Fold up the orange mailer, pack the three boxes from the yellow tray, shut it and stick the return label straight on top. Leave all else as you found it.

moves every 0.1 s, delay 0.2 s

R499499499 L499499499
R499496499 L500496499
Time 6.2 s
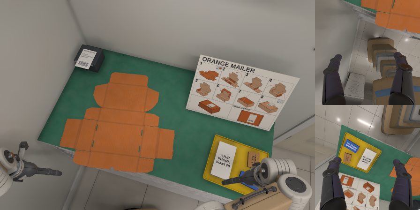C566 R577711270500600500400500494126t500426646i500574647e530639237 L392716277500600500600500506126t500575646i500426647e364643228

R500489498e501493501 L500490498e499495504
R500481498e501484501 L500481498e498488506
R499474498e502478500 L499474498e499483506
R499471499e504478498 L499472499e502482505
R500472499e504478498 L499473499e502481504
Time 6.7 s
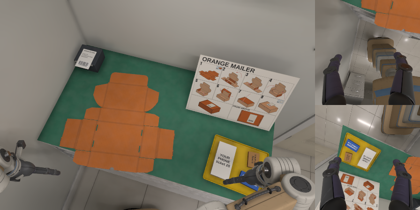C566 R577705270500600500400500494126t500426646i500574647e530634236 L392709277500600500600500506126t500575646i500426647e364638229

R500476499e502479500 L500476499e501482505
R499477499e501479501 L500478499e501482505
R499478499e501480502 L500479499e501481503
R499481499e500481504 L499481499e500481503
R499487498e499486506 L499487499e499486503
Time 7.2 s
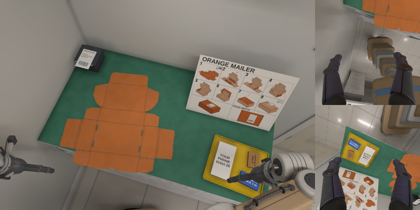C566 R577693270500600500400500494126t500426646i500574647e531624235 L393698277500600500600500506126t500575646i500426647e364630230

hold
R500498499
hold
hold
R499498498
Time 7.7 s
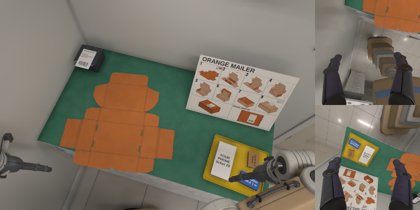C566 R577689270500600500400500494126t500426646i500574647e531619237 L392694277500600500600500506126t500575646i500426647e363625231

B502497497
B507487489
B513473477
B519460465
B523454460
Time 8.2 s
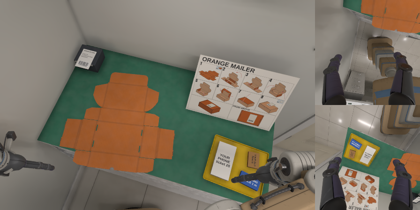C566 R581688269501600500400501496126t500426646i500574647e533619237 L396694280500600500600500504126t500575646i500426647e366625233

B523453459
B519461466
B514473476
hold
hold
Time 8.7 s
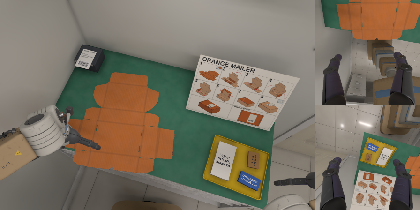C566 R616690263499600500401499510126t500426646i500574647e563618237 L435694299499600500600501490126t500575646i500426647e397624258

hold
hold
hold
hold
hold
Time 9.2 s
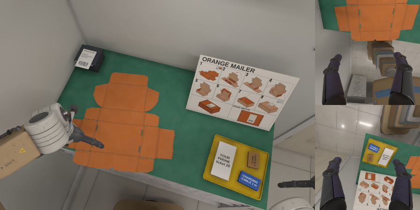C566 R615689263500600500401500511126t500426646i500574647e564618237 L434694300500600500599500490126t500575646i500426647e398624259

hold
R503497496498501497500t500507500i500493500 L499500500500499499500t500493500i500507500
R511496492495502494500t500512500i500488500 L500502502500497499500t500488500i500512500
R519494488491504490500t500511500i500489500 L501504504500494498500t500489500i500511500e502501502
R526491485487505486500t500509499i500490499 L502505506500492497500t500495500i500501500e501501501
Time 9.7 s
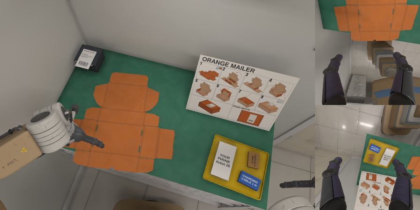C566 R618689261504600497401504512118t500432647i500567647e564619239 L435694300500600500600500491118t500568646i500433647e398625259

R532487483483505482500t500507500i500489500 L503507507500489496500t500493502i500513502e500502503
R533483484480505479500t500505500i500489500 L503508509500488496500t500501500i500504500e499504504
R531479487479505477500t500506500i500488500 L502508510501487496500t500500499i500502499e498505505
R528476491478504476500t500506500i500489500 L502508510500487496500t500500499i500497499e497507506
R522473495479502476500t500507500i500489500 L502508509500487496500t500488501i500518501
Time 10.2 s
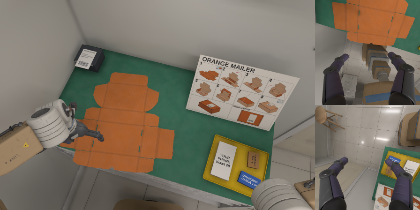C566 R634682253532589467409538514089t500444646i500550647e560628250 L437698305506600500599494510102t500561647i500443647e398626260

R517471501478500476500t500508500i500488500 L503509509500487496500t500499500i500500499
R512470507478499476500t500508500i500488500 L502509509500487495500i500497499
R507470513478498477500t500508500i500488500 L502508509500487495500t500505499
R502471518478497477500t500508500i500488500 L502508509499488496500
R498473522478497476500t500509500i500488500 L502508508499488496500
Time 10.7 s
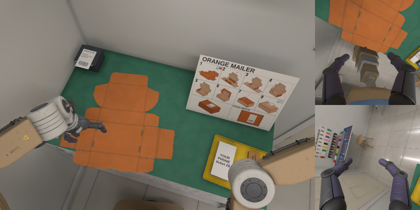C566 R643668254558556441429570496063t500455646i500535647e554642261 L438703310513599501594487531098t500559647i500444647e396630263

R494476526479496476500t500512500i500488500 L501508508499487496500
R491478530479495476500t500512500i500494500 L501508508499487496500
R488481532480494476500t500512500i500495500 L501508508499487496500
R486483533481494475500t500512500 L501508508499487496500
R485484533482493473500t500508498i500486496 L501509508499487497500
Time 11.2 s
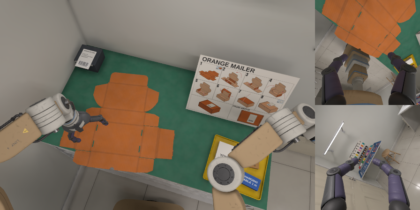C566 R642654267575504434462585463032t500471646i500520647e548666269 L439708315519598502584482552101t500559646i500442647e393635267

R485485532484493473500t500504500i500499500 L501508508499488497500
R484486530486492472500t500502500i500502500 L501508508498487496500
R483485528488490472500 L500508508498487496500
R481485528489489472500 L499509508498487496500
R480485526490488472500 L499508507499487497500
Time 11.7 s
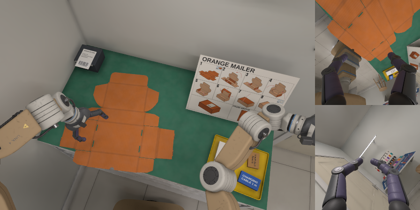C566 R633644287571448452513576436019t500481646i500517646e550697268 L440713321525597505566479572101t500559646i500441647e391642271

R478486526491486472500 L499508507499487497500
R474487527491484473500 L500508507498488497500
R470491529489483475500 L499508508498488496500
R466496530488482476500 L498509507498487496500
R462503532487482477500 L497509507498487496500
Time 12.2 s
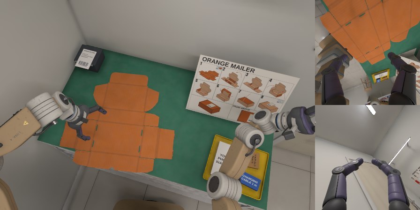C566 R621638301550417476555552435020t500482646i500518646e557710263 L440718325529595507549479585101t500559646i500441647e389646272

R459508532486481479500 L498509507498487497500
R458514531485481481500 L498509506498487497500
R457520531484481482500 L497508507498487497500
R457525529484483484500 L496508507498488497500
R456530527483483486500 L497509507497487496500
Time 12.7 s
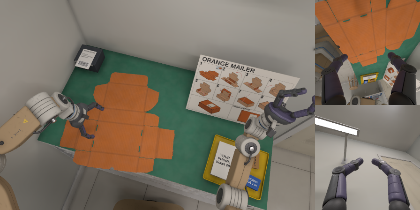C566 R598643321516402513588508453020t500482646i500518646e567724253 L438723330533594511524481595101t500559646i500441647e387652275

R457534524483483487500 L496510506497487496500
R458536522483484488500 L496509506498487497500
R459538520483484490500 L496508506498488497500
R459540518482485490500 L496509506498487497500
R459542516481485491500 L495509506497487497500
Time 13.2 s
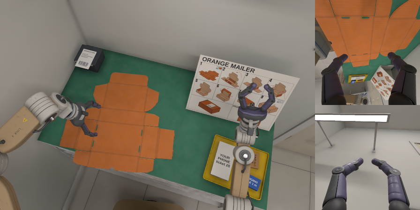C566 R577660334491409539596481480020t500482646i500518646e571730246 L437728334536592514503484599101t500559646i500441647e385657276

R460542514481486492500 L494509506497487497500
R459543512482486493500 L494509506497487497500
R459544510481486493500 L494510505498487497500
R459543509480486493500 L494509505498487497500
R457542508480486493500e507498499 L494509505498487496500
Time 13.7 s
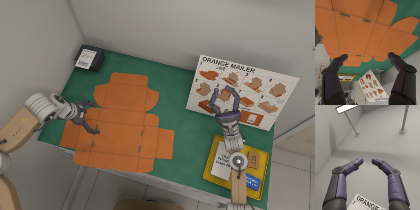C566 R555683343467428561594468513020t500482646i500518646e574734240 L434734338537591517480491597101t500559646i500441647e384662276

R457539507480487493500 L493509505498488497500
R455538506479488492500 L493510505497488497500
R453537505478488490500 L493509505497487497500
R451535504477488489500 L492510505497487497500
R451532503477489487500 L492510504498487497500
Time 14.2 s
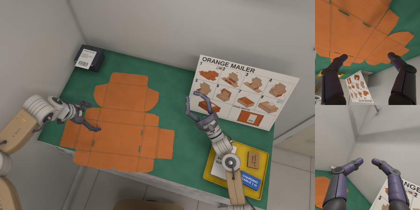C566 R529708349442462572581468549020t500482646i500518646e576734240 L430740342538590521455498589101t500559646i500441647e381668277

R452530501478490485500 L493510504498487497500
R455529498478492482500 L492509504497487497500
R461528496479494479500 L491509503497487497500
R468526493481495476500 L491509503498487497500
R478524492483496473500 L491510503498487497500
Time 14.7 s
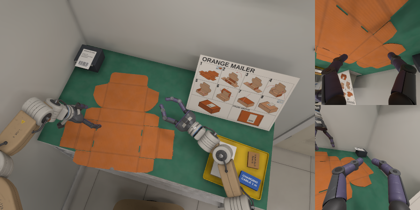C566 R507724350427503569566473570020t500482646i500518646e574729247 L426745345538589525438505578101t500559646i500441647e380672276

R490520491486499472500 L491510503497488497500
R500517492489501471500 L490510503497487497500
R510512493493502470500 L490510502498487497500
R517508494495503469500 L490510502498487497500
R521503496497503472500 L492508502498489497500
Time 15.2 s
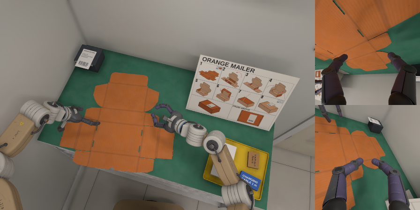C566 R501738346443556560547462580020t500482646i500518646e570714259 L420752347536588529421513559101t500559646i500441647e377677275

R522500497498503477500e493473514 L493506501498491498500
R518498498499503483500 L495505500499493499500
R513497499500502488500 L497503500500495499500e501500501
R506497499500501494500 L499500499
L500498498500499500500
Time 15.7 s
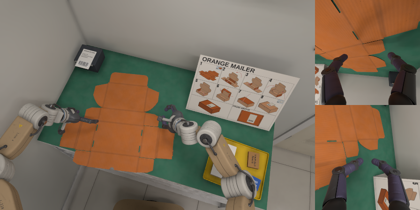C566 R510740345469573560535450579020t500482646i500518646e568705264 L417756349535588532413517547101t500559646i500441647e376680275

R501498498
hold
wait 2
R501498498 L502497498
R502497497 L502496497
hold
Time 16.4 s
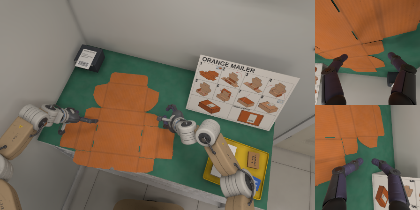C566 R511740345472574561534449579020t500482646i500518646e567704265 L416756349535588532413517546101t500559646i500441647e376679274

L502498498
R501499498
hold
R501500498
R501505498500502500500 L500500498
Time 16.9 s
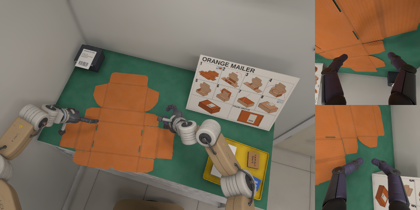C566 R511739345472574560534449579020t500482646i500518646e568704265 L417755349535588532413517546101t500559646i500441647e376679274

R501512498500505500500 L500503499
R501521498501509500500 L501506499
R501529498501512500500 L501508499
R501534498500513500500 L501509499
R501535499500513500500e493514493 L501510500
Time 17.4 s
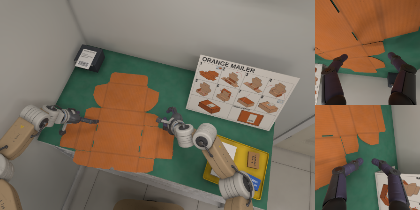C566 R512746345477574563541449575020t500482646i500518646e567707264 L417758349535588532413518546101t500559646i500441647e376680275

R501532499501512500500e493511494 L501510500
R502528498501510500500e494509495 L501511499
R502522498501506500500 L501511498
R501516498501503500500 L501510498
R501509499 L500507499
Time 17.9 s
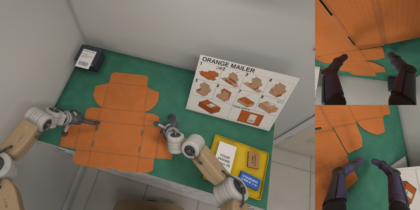C566 R512763345491575566555449566020t500482646i500518646e564715260 L417764349535588532413518546101t500559646i500441647e378683275

R501505499 L501504499
R501502499
L501500498
hold
hold
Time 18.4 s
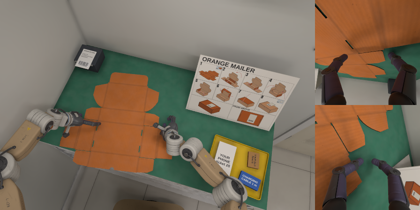C566 R512768345491574567556448565019t500482646i500518646e563716259 L417767350534588533413517546101t500560646i500441647e379685276

R501499497 L503499496
R501499495t500498501 L505499494
R501499492500498500500 L507499491
R501499490500495500500 L509499489
R502499489500490500500t500497501 L511499487t500498500
R502499488500485500500 L512499487
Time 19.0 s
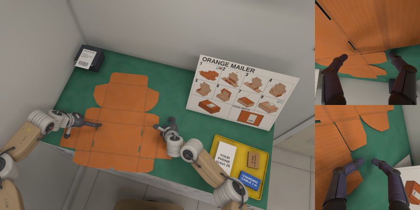C566 R512768343490574567555448566018t500483646i500518646e564717259 L419767348534588533413517546103t500561646i500441647e378685275

R504499488499482500500t500496501 L513499488t500497500
R504499488499480500500 L514498489
R504499488500480500500 L514498489
R504499487500480500500t500496501 L514499489
R504499485500481500500t500496501e517491499 L514499489t500497501
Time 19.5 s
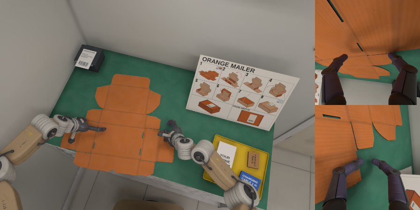C566 R513768337470574560531448580019t500483646i500518646e575717256 L425767342534588533413517546102t500560645i500441647e375686274

R505499483499482501500t500495501e516492498 L514499489
R508499477499486500500 L513499489
R509500470499491500500 L511499488
R510500465500495500500 L510499486
R511500463 L508499484
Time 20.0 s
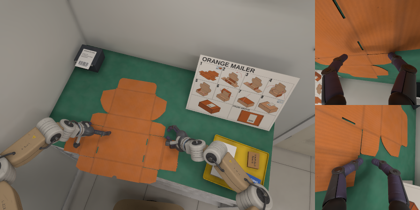C566 R516767327456574550509448585020t500481646i500518646e585716252 L431767337534588533413517546101t500559646i500441647e375686273

R511500465t500496502 L507500484
R511499468 L506499484
R509497476 L505497487
R508494483 L504494489
R507488494500501502500 L504488493501502500500
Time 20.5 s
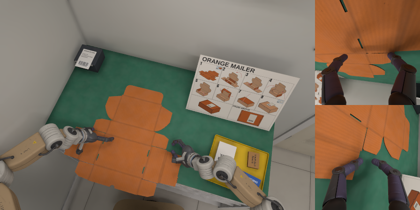C566 R520767312455574549508448585020t500481646i500518646e594718243 L434767330534588533413517546101t500559646i500441647e373687272

R509482504501503504500t500499500 L505483493503505500500t500501500
R513480512502506509500t500502499 L510484487506512500500
R519481517503510513500t500503499e515498486 L515488479510518500500
R522483520504513517500e515501481 L521491472513522500500t500501500
R523483521505514518500 L523493468513524500500
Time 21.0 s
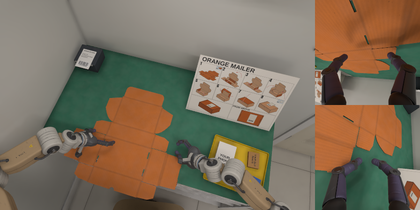C566 R525760312451569553517448584022t500479647i500518646e600716239 L438761325538586534419513557100t500559646i500441647e370685270

R524484521506514518500 L524493467514525500500
R525485521506514518500 L524494467514525499500
R525485521506514518500 L523494468514525499500
R525484522506514518500 L524494468514525500500
R523484521506514517500 L523493469514524500500
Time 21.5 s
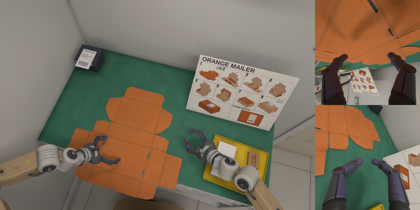C566 R538752324448548571553453571020t500481646i500518646e606718229 L450758309553577535450495587101t500559646i500441647e364687265

R522485520505514517500 L522494470513523500500
R517488515504511514500 L517495476510518499500e500501500
R512492510503507509500 L512496483507513499500e501500501
R505495505502504504500 L506497491504507500500
L502498496501503500500
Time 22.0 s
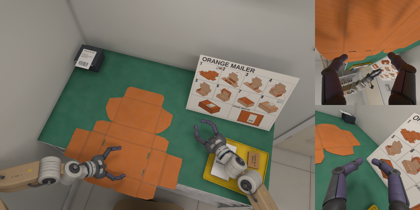C566 R549745335455527585578466553020t500481646i500518646e605724224 L461755294566570528487474596101t500559646i500441647e363689263

hold
hold
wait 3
R499498499 L499500500
hold
hold
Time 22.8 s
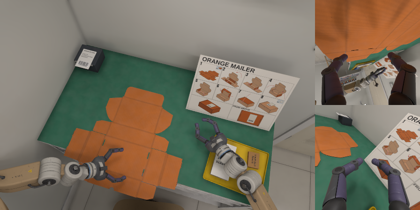C566 R550744335456526586579467551020t500481646i500518646e604724224 L462755293566570527489473596101t500559646i500441647e363690263

R500499499
hold
Rt500496501i500505502
Rt500475504i500526504
Rt500445498i500556498
Rt500437488i500569486
Rt500445477i500560478
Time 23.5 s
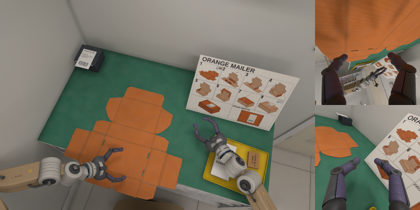C566 R549744336456526586579467551049t500466650i500532650e604724224 L462755293566570527489473596101t500559646i500441647e363690263

Rt500468480
Rt500485489
hold
Rt500494494i500502498
Rt500498497
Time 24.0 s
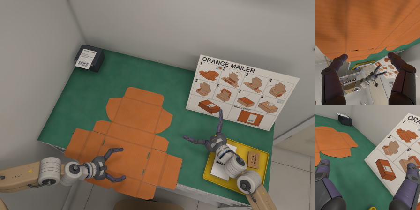C566 R549744335456526586579467551126t500402631i500601630e604724224 L462755293566570527489473596101t500559646i500441647e363690263

hold
L499501500
L496504500
R498499500 L494509501
R496500500 L493513502
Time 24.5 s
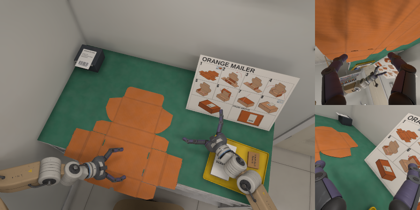C566 R549744336456526586579467551126t500399626i500602629e604724224 L462756294566570527489473596101t500559646i500441647e363690263

R493502502 L495513502
R490503503 L496511500
R487504504 L498509499
R487505504 L499507499
R486505505 L500507499
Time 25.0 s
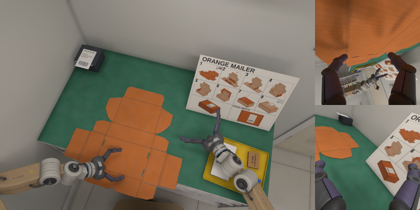C566 R545746337456526586579467551126t500399626i500602629e601726226 L459763295566570527489473596101t500559646i500441647e362693261

R487504505 L500507499
R486505505 L500507499
R486505504 L500506499
R484507505 L500507499
R481508507 L501506499
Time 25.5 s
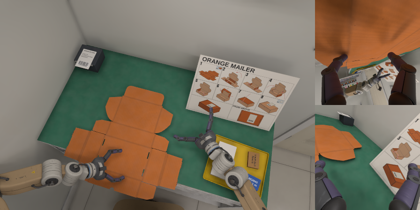C566 R539749340456526586579467551126t500399626i500602629e596729229 L459766295566570527489473596101t500559646i500441646e362695261

R477510509e480505513 L500503499
R472512510e476506515 L500501499i500499500
R468514511e471506516
R467515511
R469513511 L501499500499500500500i500499500
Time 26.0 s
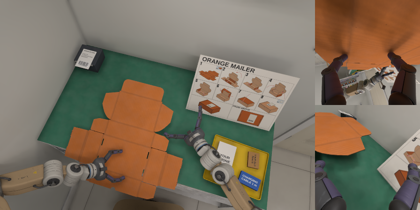C566 R527755345456526586579467551126t500399626i500602629e587732234 L459769295566570527489473596101t500559646i500442647e363697261

R475511509 L501499500497500501500i500499500
R482508506 L501499501494500502500
R491503503 L502499502489500504500i500499500
R497500500 L502499502486500504500
L502499502484500504500
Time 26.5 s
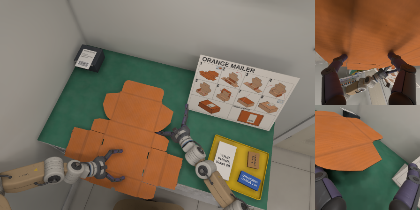C566 R514762350456526586579467551126t500399626i500602629e573734241 L459769295565572522490480597102t500559646i500441646e364696262

R500498498500500501500 L503499502485497503500
L504500502485494502500
L505501501486492500500
L505502501486490499500i500501500
L505503500488490498500t500501500
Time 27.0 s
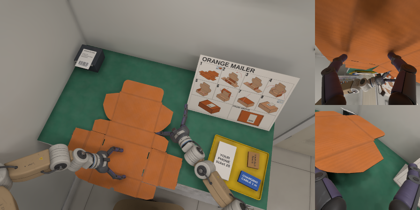C566 R514762350456526586579466551126t500399627i500602629e572734241 L461768297561579507482505598102t500559646i500440647e371692270

L504504499490492499500
L502504497493496499500
hold
L500506497
Rt500499499
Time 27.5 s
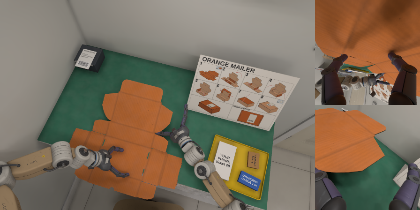C566 R514762350456525586579466551126t500399627i500602629e572734241 L462767297562578506472515595102t500560646i500441646e372693270

L500506497496500500500
R500495499500499502500
R499491497503498504500
R498486493505496508500
R496482488505494512500
R493481482504493513500t500498498
R491483476502494512500
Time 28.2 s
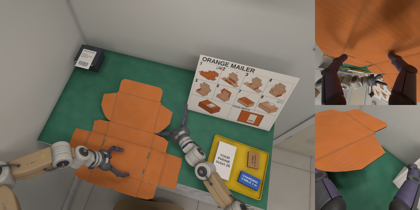C566 R513758349451517586579468552126t500399627i500602629e573736239 L462767297562578506472515595101t500559646i500441646e372693270

R492486474501495510500
R493490475500497507500t500497497
R496494482499498504500t500496497e508502491
R501499492499499501500
R507504502499499498500t500496496 Lt500501501
